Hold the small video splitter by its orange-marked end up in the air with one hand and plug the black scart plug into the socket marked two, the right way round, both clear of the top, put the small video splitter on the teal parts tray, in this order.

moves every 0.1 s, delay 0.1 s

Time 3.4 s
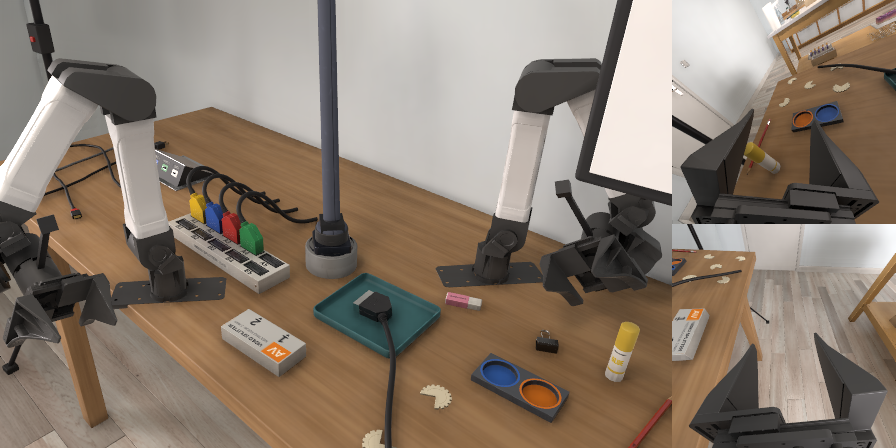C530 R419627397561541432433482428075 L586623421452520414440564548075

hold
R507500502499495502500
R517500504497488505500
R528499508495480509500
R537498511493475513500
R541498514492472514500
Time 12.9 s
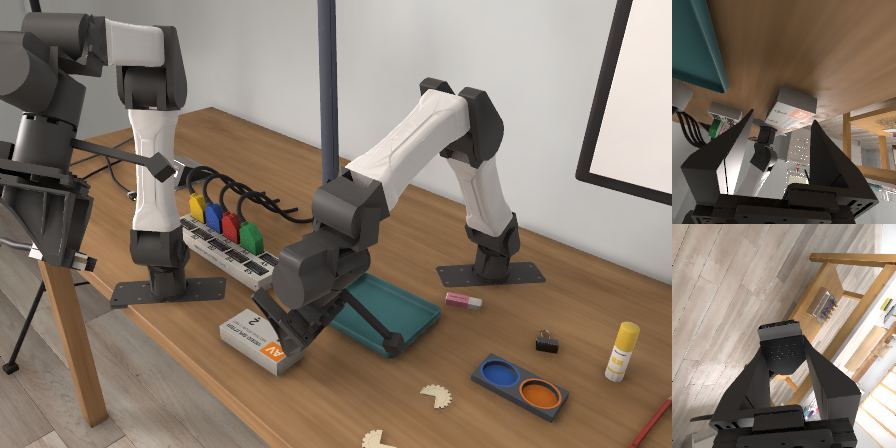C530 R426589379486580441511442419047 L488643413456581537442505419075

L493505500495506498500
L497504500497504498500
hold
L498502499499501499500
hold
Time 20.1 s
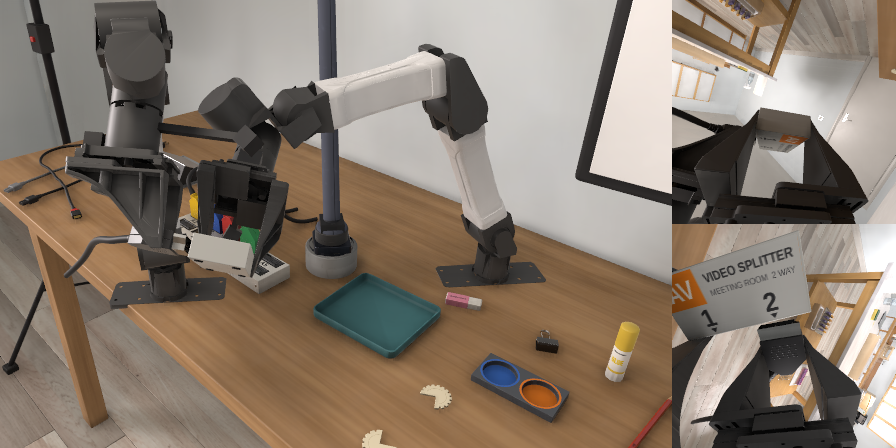C530 R454584378496577437500437423047 L469598394491531405599517496060

R503495495
hold
hold
hold
R502497497499502501500
R504499498501502502500 L497489499497498504500
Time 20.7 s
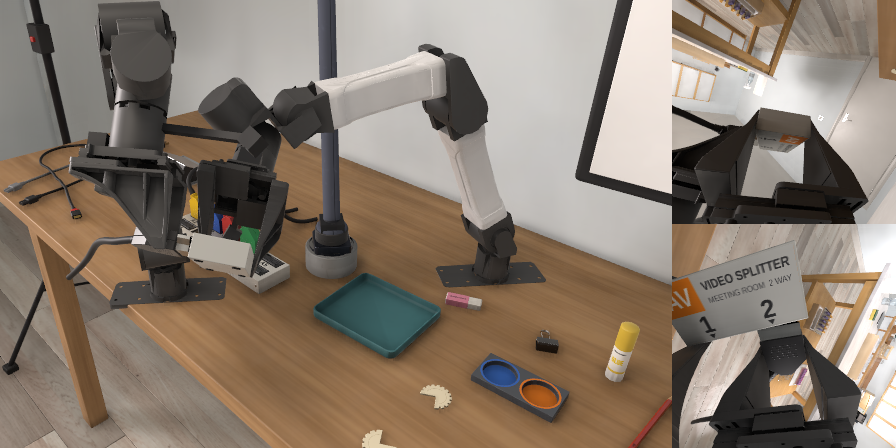C530 R455583378496577436500436423047 L469598394491531405599517496060

R509500499502500500500 L492489501498500505500
R514499500501497497500 L486489503498503506500
R516498504500496495500 L484489503498503507500
R516497508500495495500 L484489503498504507500
R518497510500494494500 L483490503499504507500
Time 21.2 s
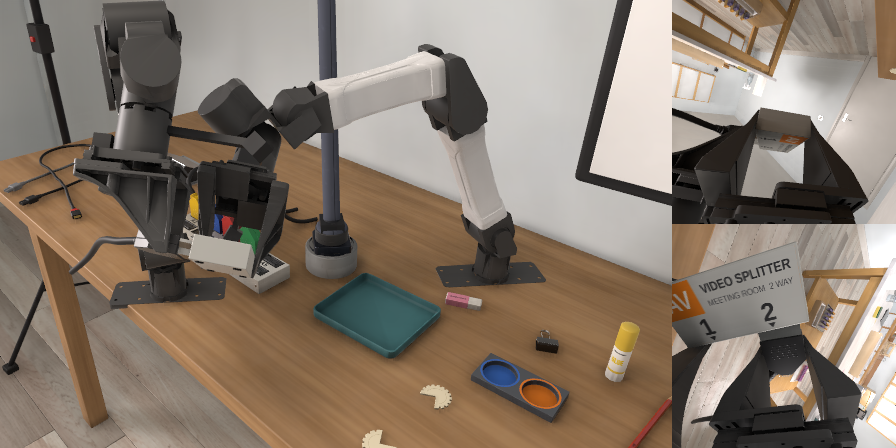C530 R456584378494578438500438422047 L469599394491531405599516496060

R520498511501493493500 L482491504
R519501510502492495500 L481489503499504508500
R518502511502491497500 L481487502498504509500
R518504512503490498500 L480484502498505510500
R520505512504489498500 L478483502498505511500
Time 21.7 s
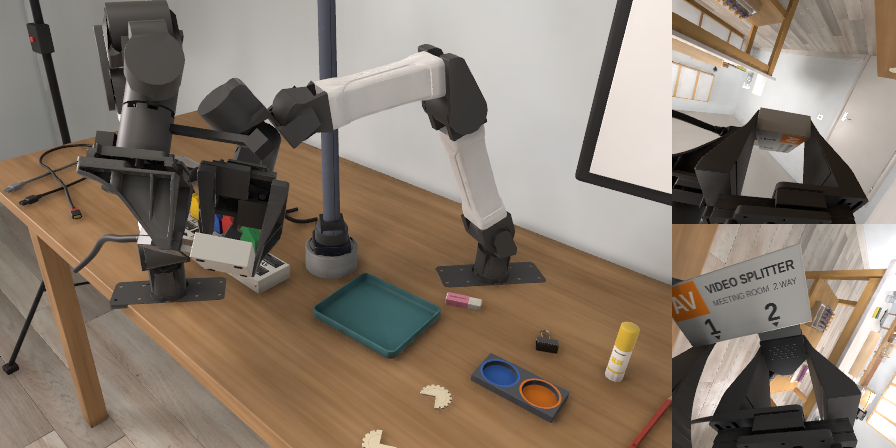C530 R457584379494578438500438422047 L469598394492531405599516497060

R523503506504487497500 L474483505498507511500
R526501500503486495500 L471484509499509512500
R526500499 L470484510
hold
hold
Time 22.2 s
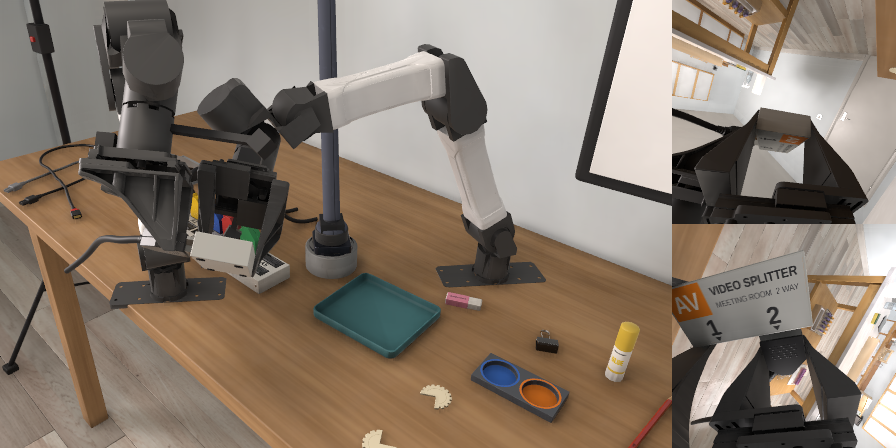C530 R458584378496579439505439421047 L469599394492531405599517497060

hold
R535497502501486490500 L460482517500514513500
R547494503501481486500 L449480524500519515500
R557492504502477483500 L439478530501523517500
R565490506502474480500 L429476537502528519500
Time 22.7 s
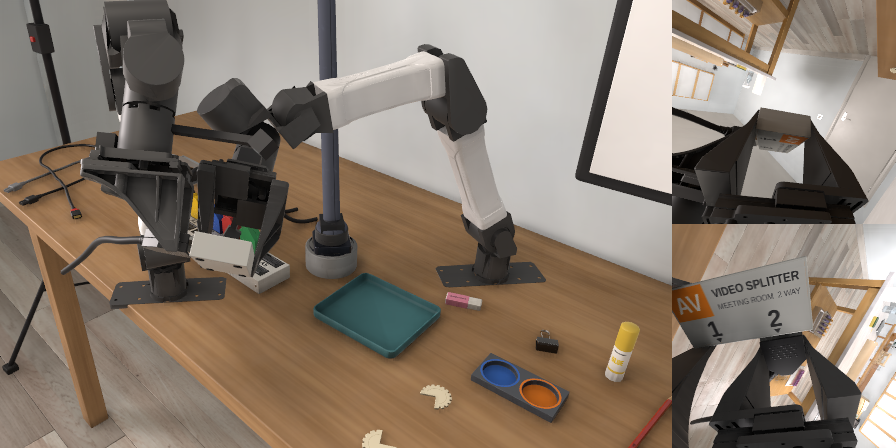C530 R459584378498579439507439421047 L468598395491531405598517496060

R573489508502472476500 L420474545502533521500
R581487511502469473500 L409471554503538523500
R591485515503465469500 L398467564503543526500
R601483519504461465500 L386463575504549529500
R610480525505457461500 L375456587504556532500
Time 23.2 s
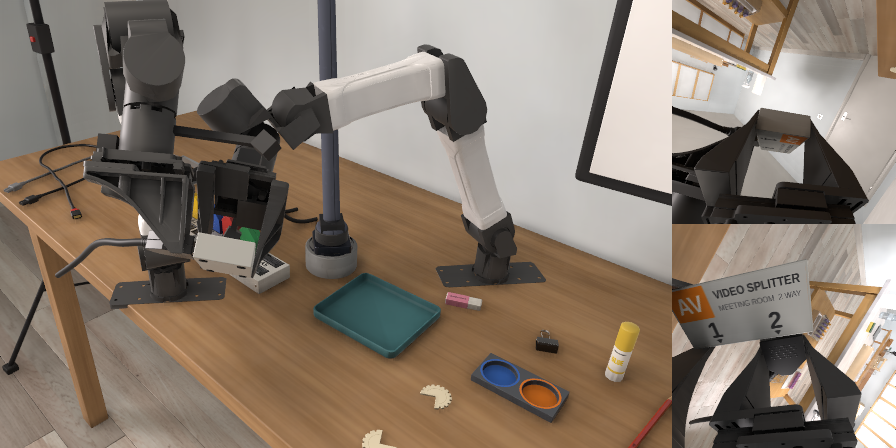C530 R461584378501579439510439421047 L468598395490531405598517495060

R613478529506456460500 L369452594504560533500
R605480527505460463500 L378456585504555531500
R594482524505466468500 L390461572504548528500
R582483521503471472500 L403465561503541525500
R571484518502476476500 L416469550503535523500
R560486515501480480500 L429473540502529520500
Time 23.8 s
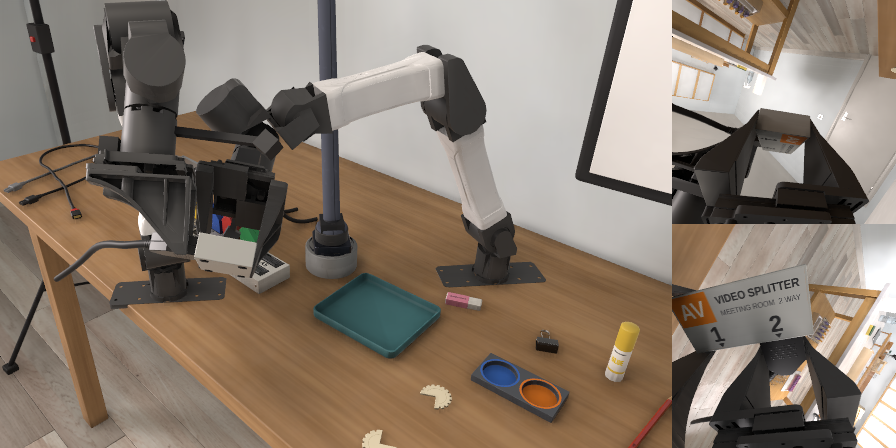C530 R462584378502579439511439421046 L467598395490530405598517495061

R548487512500485484500 L443477530502522516500
R536489510499489488500 L457480521501516513500
R523490509499494492500 L472483512500510511500
R511490507498498496500 L486486503498504507500
R499490505498502500500 L500488495497498504500
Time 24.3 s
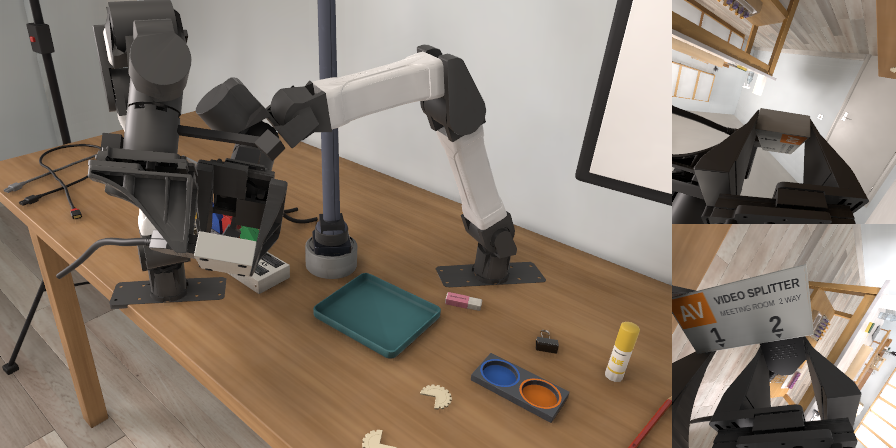C530 R461584378498579438510439422046 L468598395491531405599516496061

R487491504497506504500 L515489489496492501500
R479491505497509506500 L526489485495488498500
R487491504497506503500 L516489490496492500500
R498492504498501500500 L505489495497497502500
R499492504498499499500 L502489497497498502500
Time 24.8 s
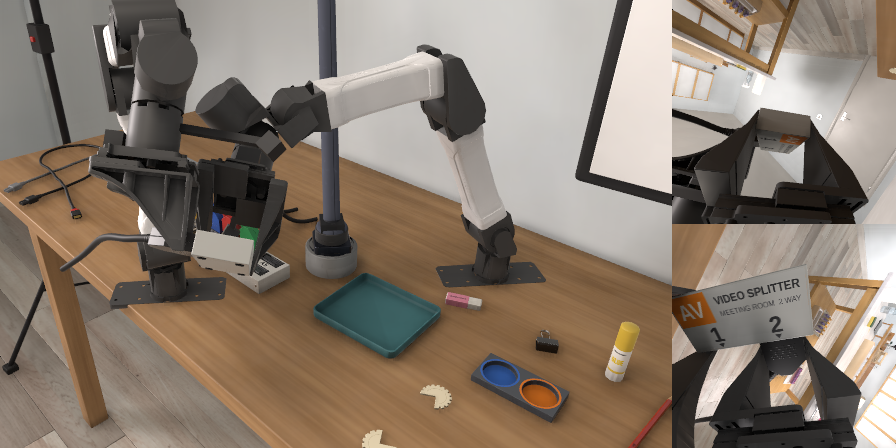C530 R459584378494578438507439421046 L469598394493530405599517498060

L502489497497498502500
R500492504
hold
R499493503498499500522
hold
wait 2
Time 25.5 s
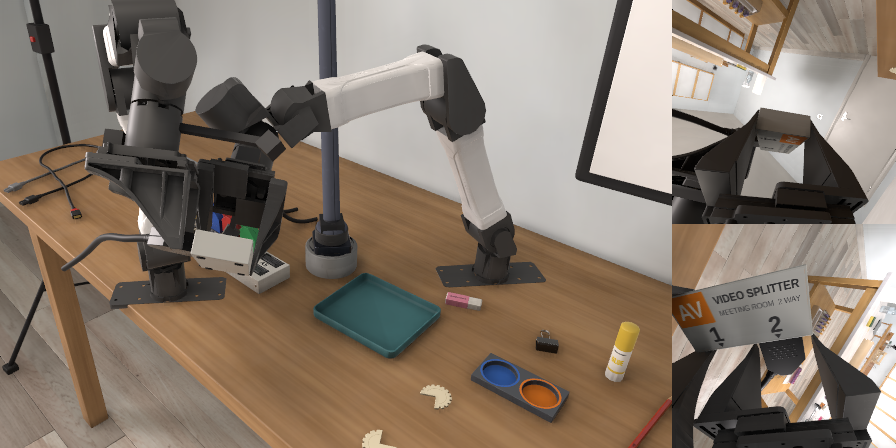C530 R459584378494578438508438422068 L469598394493530405599516498060

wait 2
R499492505
R498486510498501500500
R496478517499502501500
R493472525500500501500 L502489496
R488474528502496501500
R476492520505493503500
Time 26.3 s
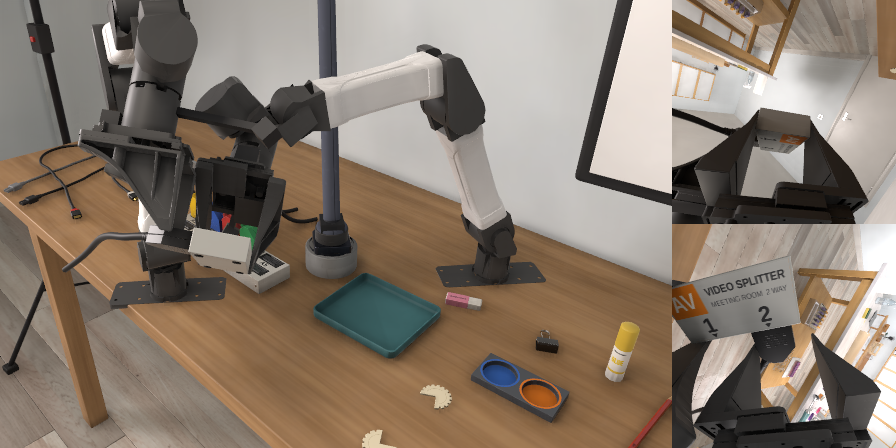C530 R456578380490576436506436423068 L468598395492530405599517497060

R460511505506494506500
R450524496508495508500
R449529494508495508500 L505490494498499502500
R450532493508495508500 L513480484499503500500
R447537491509496509500 L524467472499507499500
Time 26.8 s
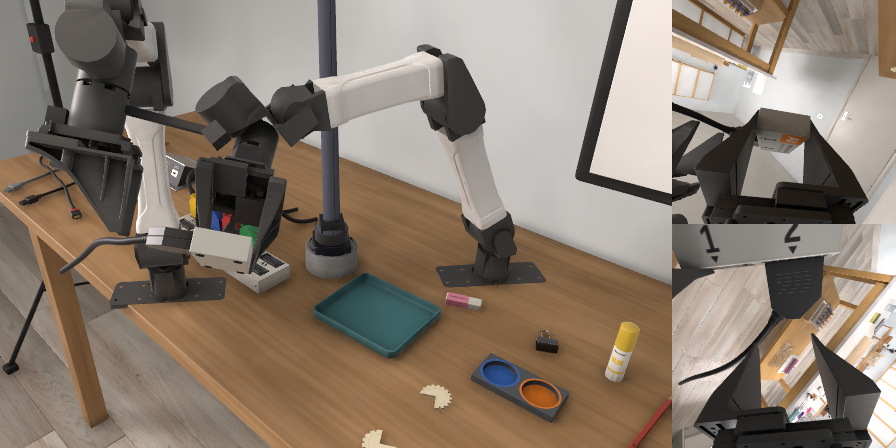C530 R440582382488581443519446418068 L469598394492530405599516497060

R447539492509496509500 L534450464500513499500
R451537493508495507500 L539439464500518498500
R459533496506496506500 L543439472501522496500
R469526498505497504500 L545445482501524494500
R482517500 L547457495502525492500
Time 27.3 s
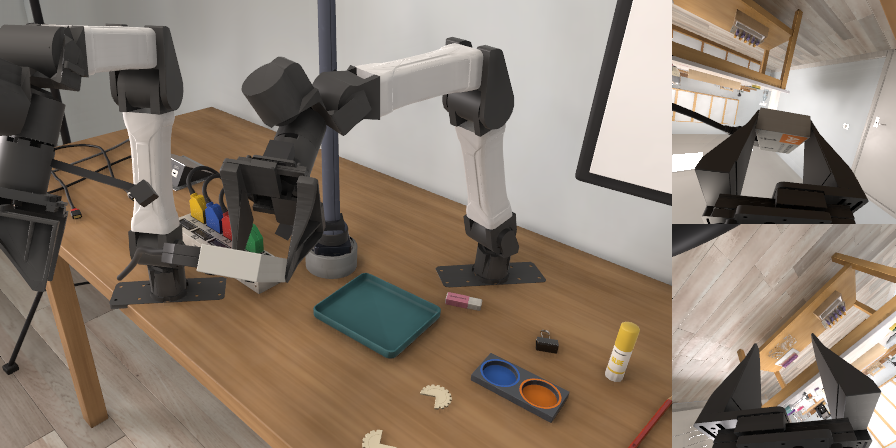C530 R417598379480585452531459414068 L484591381476542413596500474060

L550468506502525492500
L550475516501524493500
L547480524501523495500
L544488531501522495500
L540495535501521495500
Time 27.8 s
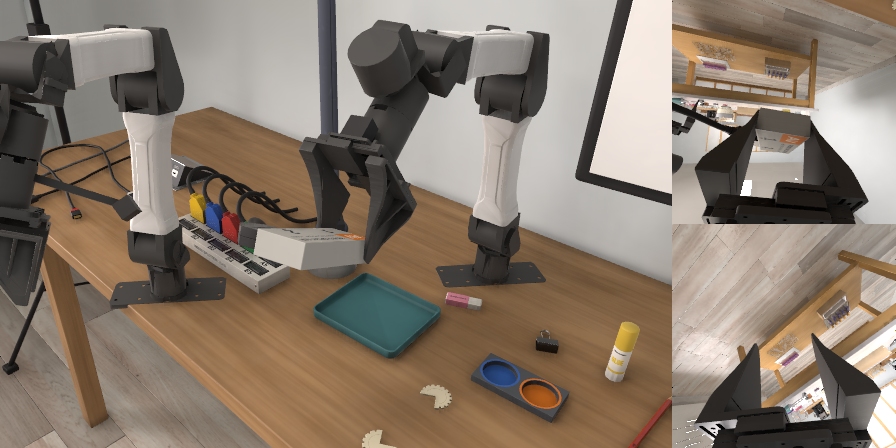C530 R413601380479586453533461414068 L509587386454561436574487434060

L537503539502521494500
L534508541502521495500
L530512543502520496500
L526515545502520496500
L521519545502521496500
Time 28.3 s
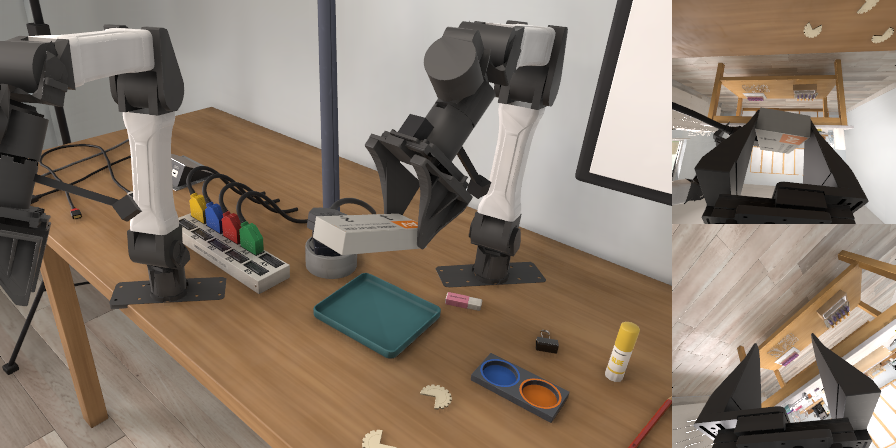C530 R413601380479586453533461414068 L525594403446572457550486415060

L516524545503521497500
L511528546504522497500
L506530548504522497500
L503533546504522496500
L499536544505522497500
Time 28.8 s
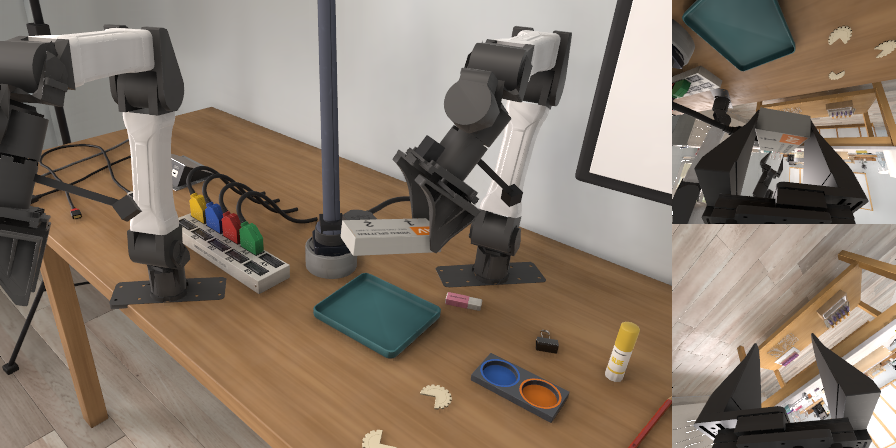C530 R413601380479586453533461414068 L535609425445582482519491402060

L497540534504518499500
L495544524502513501500
L494547512500508502500
L493547505500505503500
L493541501500503503500
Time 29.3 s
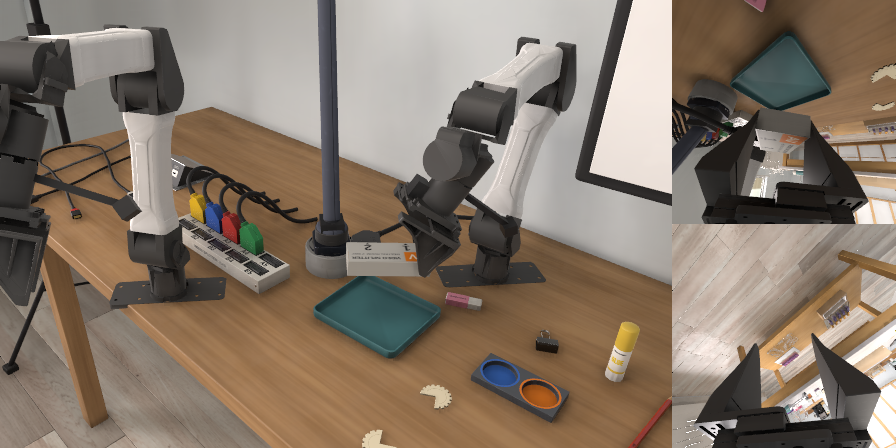C530 R413601380479586453533461414068 L536633439450587500494497400060

L493531500
L493520500
L493511500
L493504500
hold
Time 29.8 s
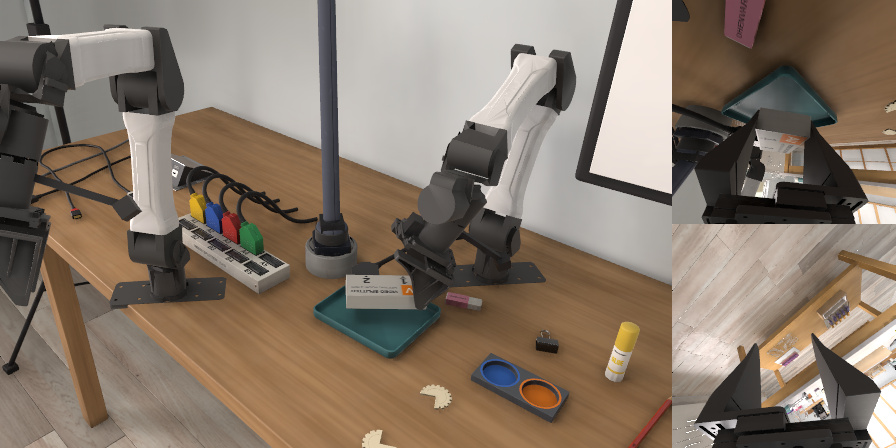C530 R413601380479586453533461414068 L536645439451587501494497400060

hold
hold
L493503500501501503500
L492508500502500503500
L491512500
L491513500500500504500
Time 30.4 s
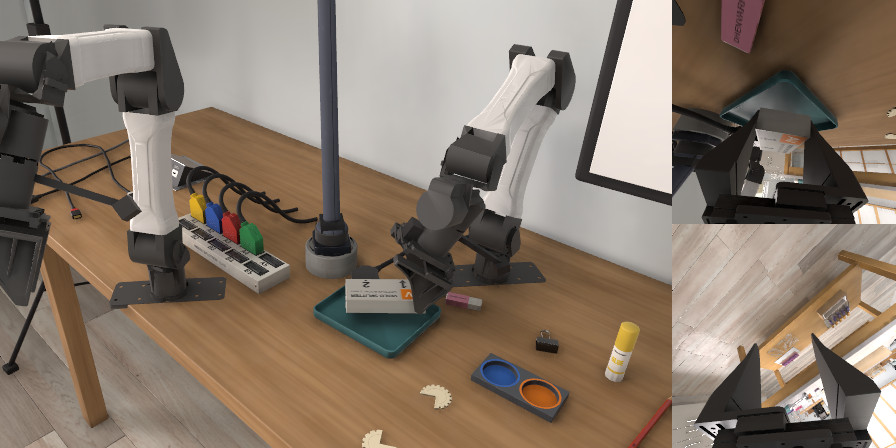C530 R413601380479586453533461414068 L536647439451587502494498400060

L491513500
L492512500
L492509499
L493507500
hold
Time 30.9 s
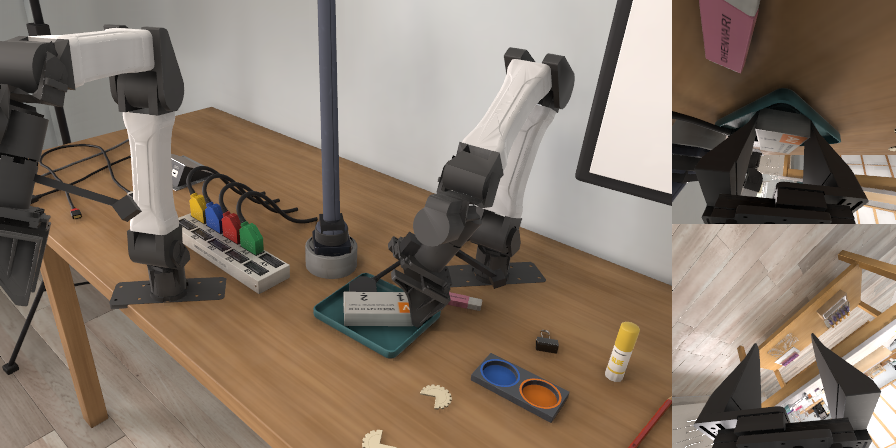C530 R413601380479586453533461414068 L535653440451587501495499400060

hold
hold
L500500500500500500500
hold
hold
hold
L500500500
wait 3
L500500500500500500510
L500500500500500500508
hold
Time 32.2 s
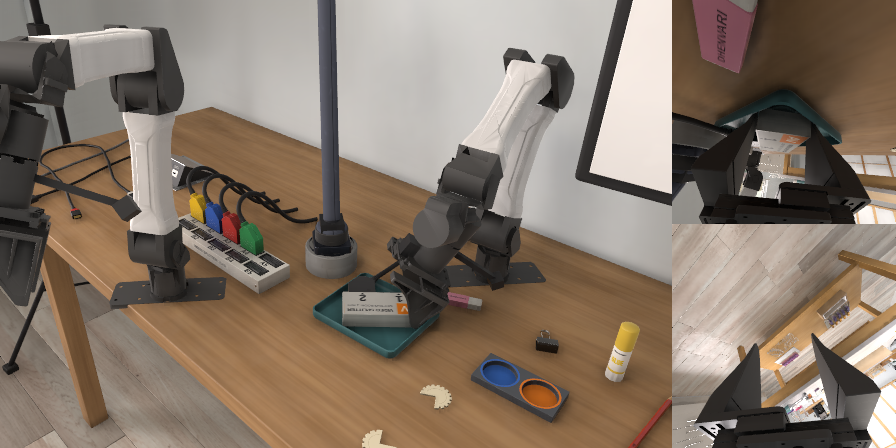C530 R413601380479586453533461414068 L535654439450586501495499400069

L502494499500500501500
L504484498499499500500
L505472497
L505463496498499500505
L507457496
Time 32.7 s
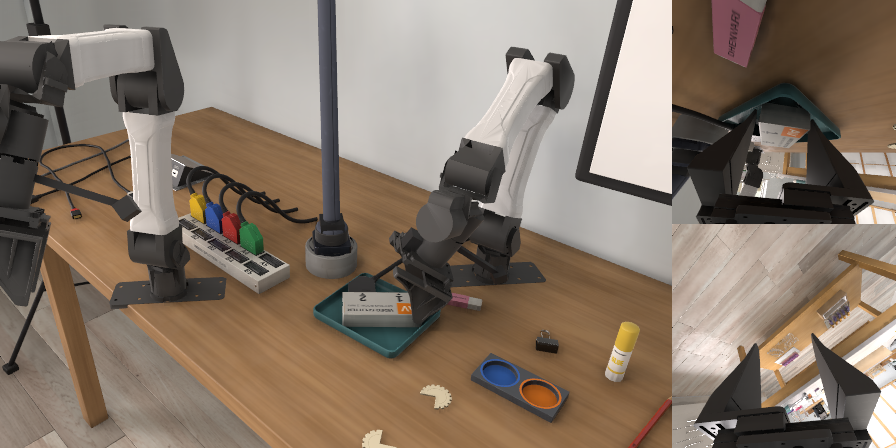C530 R413601380479586453533461414068 L536650440450587501496499400068

L509453497499500500503
L509455498
L507462499
L504474501
hold
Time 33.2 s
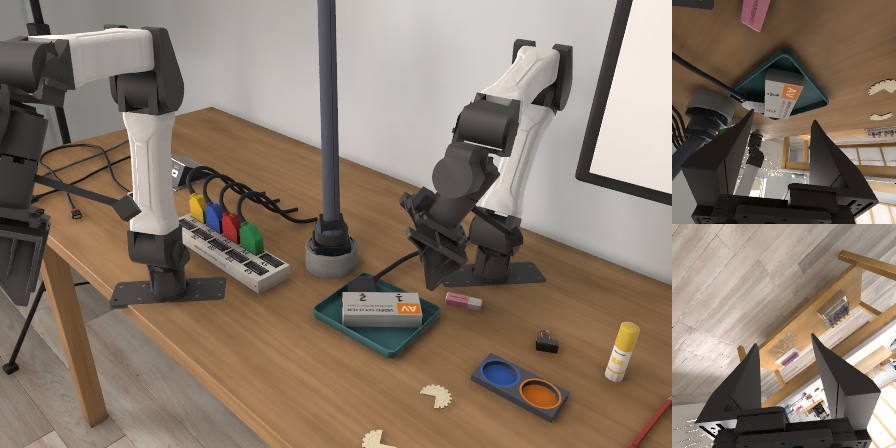C530 R413601380479586453533461414068 L540631438451587500496498400075

hold
hold
hold
hold
hold
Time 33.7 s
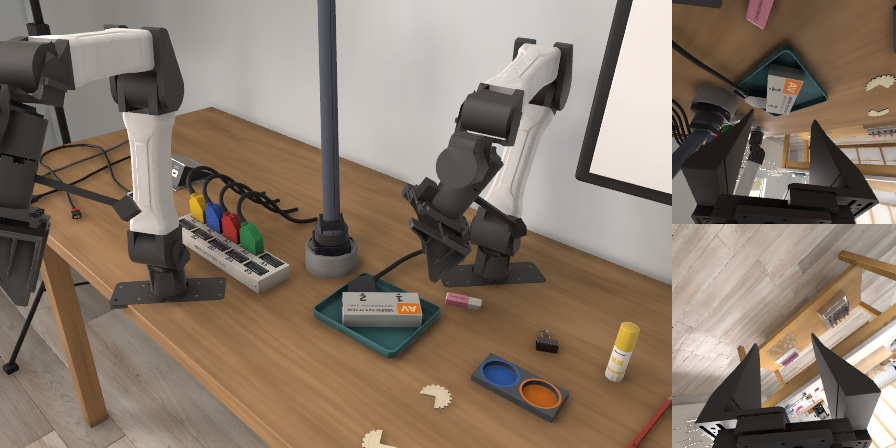C530 R413601380479586453533461414068 L540629439451587500496498400075

hold
hold
hold
hold
hold
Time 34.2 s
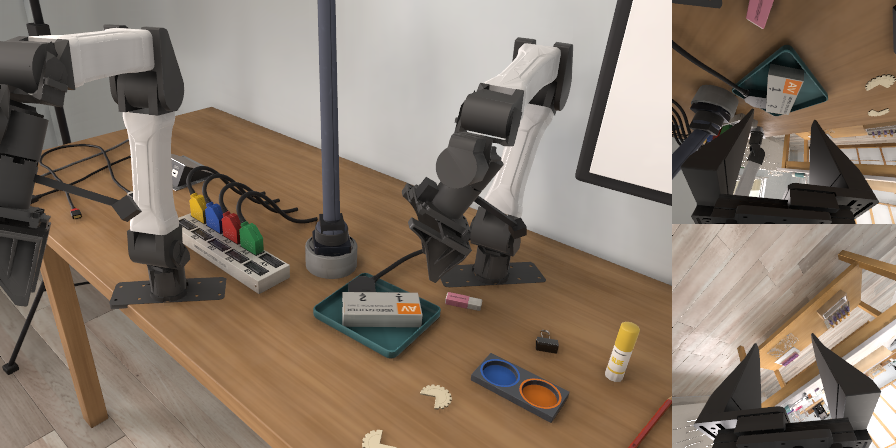C530 R413601380479586453533461414068 L540629439451587500496498400075

done
